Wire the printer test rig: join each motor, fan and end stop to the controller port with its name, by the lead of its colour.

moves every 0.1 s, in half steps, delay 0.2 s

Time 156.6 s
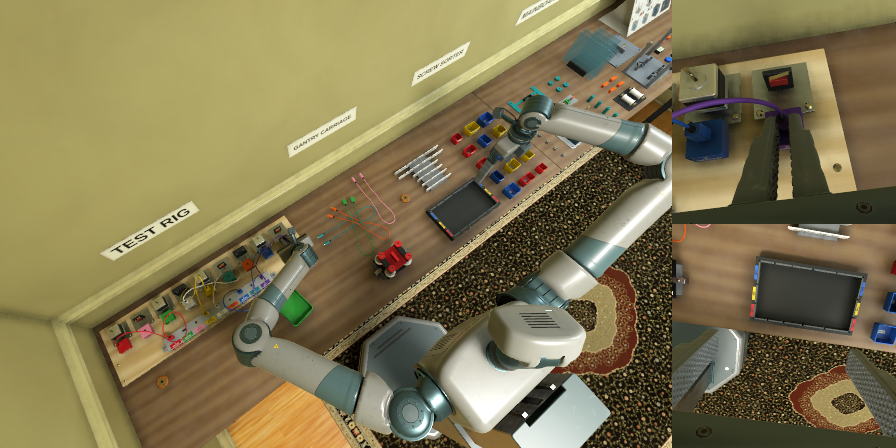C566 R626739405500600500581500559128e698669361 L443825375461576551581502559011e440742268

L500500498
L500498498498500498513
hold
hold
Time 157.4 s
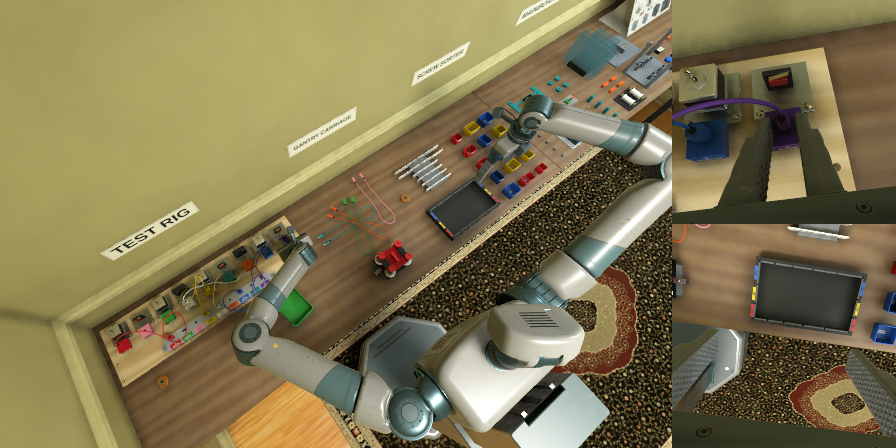C566 R625739405500600500581500559128e698669361 L443825375462578550581502559024e440741268

L512466481e495472494
L518448475e491464485
L522430472498502502500e491454485
L526416476494508505500e495440494
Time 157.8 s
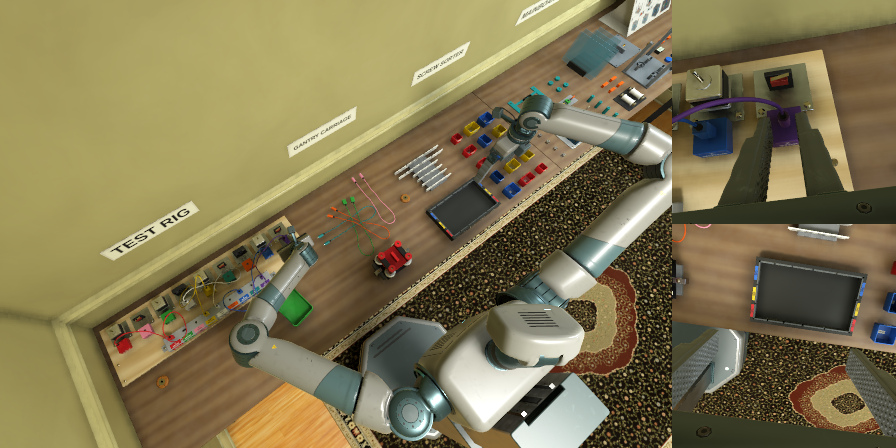C566 R625739405500600500581500559128e698669361 L445819373462578550581502559024e439737266

L533422491485520517500e506434519
L541434509474534528500e520428548
L550454526463548539500e538430579
L555466539456556545503e552426597
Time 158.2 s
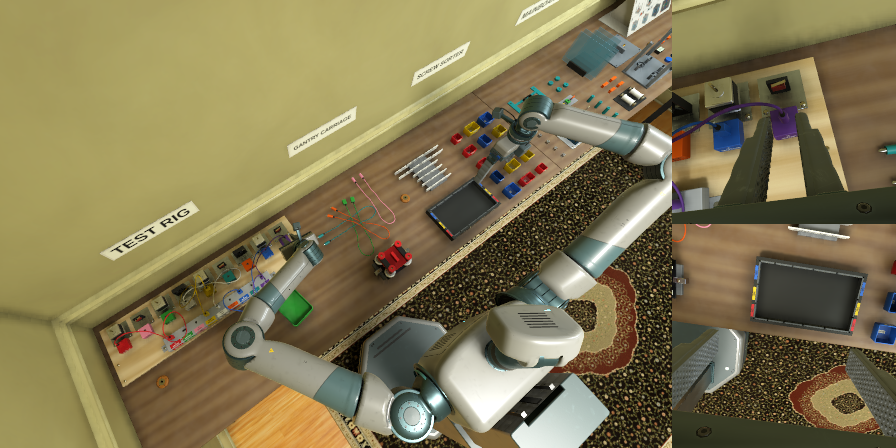C566 R625739405500600500581500559128e698669361 L451805371460578548586514549024e439726268

L559478543450562546500
L559482545448564546500
L557492545446566546500
L557500545446566544500
